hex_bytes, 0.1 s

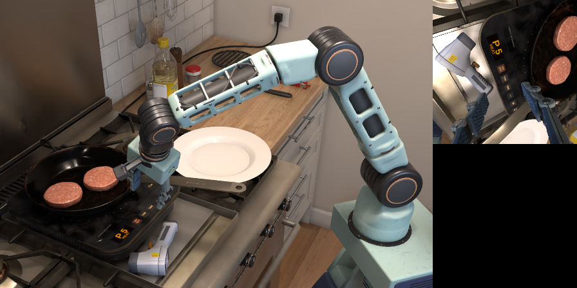R -149 779 982, -16 91 38, -82 -34 47, 63. Camera 1878, 1 55 84, 100 -1 0

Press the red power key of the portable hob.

7C87FD7467F07FE7FE4CC
